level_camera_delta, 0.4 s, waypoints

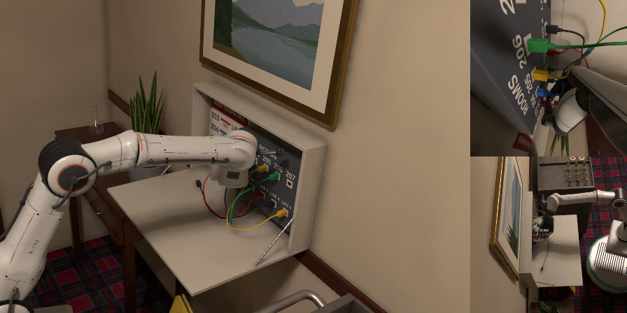R 55 636 1299, -1 1 100, -7 100 -1, 0, tips 22 50 154, 26 79 157, 9 64 89, -14 61 80, -31 59 72. Base. Camera 821, 3 44 90, 100 -7 0

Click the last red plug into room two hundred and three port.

R510498507500500500500t505519491i504480488m500499501r500500500l501499501 B500500500
